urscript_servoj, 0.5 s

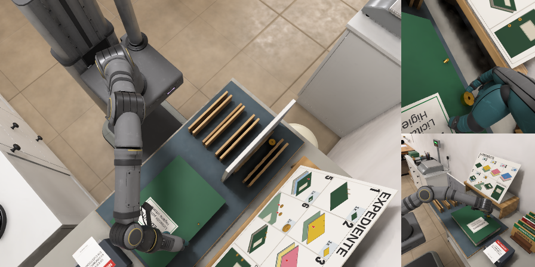R joints 20 55 -32 55 65 67 -83, 585 -253 912, 0 0 -100, 91 41 0, 30, tips 13 10 104, 13 70 105, 5 36 62. Torso joints 497. Base. Camera 605 -162 1833, -21 21 -95, 72 69 0
servoj([0.3465, 0.9578, -0.5588, 0.9649, 1.1294, 1.1746, -1.4468])
rq_move(159)
set_thumb([0.013, 0.010, 0.104])
set_index([0.013, 0.070, 0.105])
set_middle([0.005, 0.036, 0.062])
set_torso([0.497])
set_base([0.000, 0.000, 0.0000])

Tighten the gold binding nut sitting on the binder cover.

servoj([0.3666, 1.0062, -0.5497, 0.8747, 1.1265, 1.1840, -1.4052])
rq_move(162)
set_index([0.013, 0.069, 0.105])
set_base([0.000, 0.000, -0.0004])
